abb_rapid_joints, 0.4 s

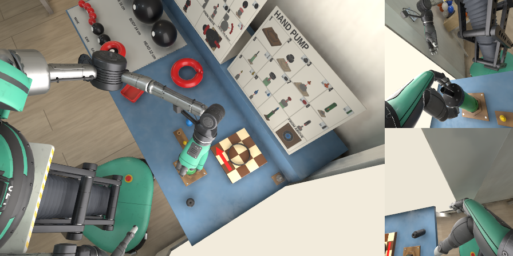R joints -36 -5 -18 139 -23 -72 107, 321 -115 941, 52 55 -65, 21 -82 -53, 96, tips 15 -12 123, 21 106 124, 4 106 125, -13 107 122, -28 104 102. L joints 41 33 -40 77 84 -95 -89, 447 161 938, 0 -1 -100, 44 90 0, 52, tips 16 -13 124, 23 -81 125, 6 -78 125, -10 -43 56, -22 -42 51. Torso joints 385. Camera 474 12 1759, -3 30 -95, 100 10 0
T_ROB_R: MoveAbsJ [-35.6,-5.3,-17.9,139.3,-23.0,-72.4,106.6], vmax, fine, tool0;
T_ROB_R: g_MoveTo 96.0;
T_ROB_R: Set_thumb [15.0,-12.0,123.1];
T_ROB_R: Set_index [21.1,105.7,124.2];
T_ROB_R: Set_middle [4.0,106.3,125.3];
T_ROB_R: Set_ring [-12.5,106.7,121.6];
T_ROB_R: Set_little [-28.1,104.4,102.2];
T_ROB_L: MoveAbsJ [40.7,32.6,-39.5,77.1,84.1,-94.7,-89.2], vmax, fine, tool0;
T_ROB_L: g_MoveTo 52.0;
T_ROB_L: Set_thumb [16.2,-12.5,124.4];
T_ROB_L: Set_index [23.4,-81.0,125.5];
T_ROB_L: Set_middle [6.3,-77.9,125.1];
T_ROB_L: Set_ring [-10.1,-42.6,55.7];
T_ROB_L: Set_little [-21.9,-41.7,50.7];
Set_torso [385.0];

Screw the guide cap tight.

T_ROB_R: MoveAbsJ [-35.6,-5.3,-18.0,139.3,-23.0,-72.3,106.6], vmax, fine, tool0;
T_ROB_R: Set_thumb [14.9,-12.0,123.1];
T_ROB_L: MoveAbsJ [38.5,33.9,-38.1,80.2,83.4,-91.6,-83.5], vmax, fine, tool0;
T_ROB_L: g_MoveTo 58.2;
T_ROB_L: Set_thumb [17.9,-9.7,124.4];
T_ROB_L: Set_index [23.3,-83.5,125.4];
T_ROB_L: Set_middle [6.2,-81.6,124.7];
T_ROB_L: Set_ring [-10.6,-42.1,56.2];
T_ROB_L: Set_little [-21.4,-41.3,51.3];
